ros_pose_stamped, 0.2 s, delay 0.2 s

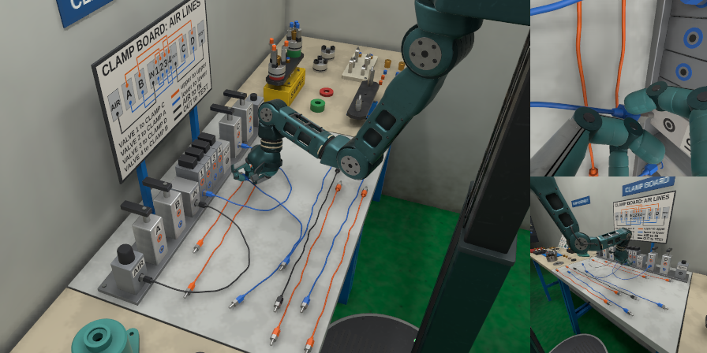R 517 -58 46, 53 4 -85, 77 -44 46, 24, tips 0 29 107, 13 7 136, -14 8 135. Base. Camera 29 923 973, 31 -71 -64, -92 -40 0
pose: {position: {x: 0.5172, y: -0.0577, z: 0.0463}, orientation: {x: 0.813, y: 0.512, z: 0.246, w: 0.129}}
gripper: {position: 0.0238}
thumb: {thumb_x: 0.0000, thumb_y: 0.0293, thumb_z: 0.1066}
index: {index_x: 0.0129, index_y: 0.0075, index_z: 0.1355}
middle: {middle_x: -0.0142, middle_y: 0.0082, middle_z: 0.1353}
base: {forward: 0.0000, left: 0.0000, turn_left: 0.000}

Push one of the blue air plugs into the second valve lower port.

pose: {position: {x: 0.5448, y: -0.0174, z: 0.0449}, orientation: {x: 0.734, y: 0.616, z: 0.278, w: 0.067}}
gripper: {position: 0.0088}
thumb: {thumb_x: 0.0000, thumb_y: 0.0293, thumb_z: 0.1065}
index: {index_x: 0.0030, index_y: 0.0015, index_z: 0.1279}
middle: {middle_x: -0.0053, middle_y: 0.0034, middle_z: 0.1297}
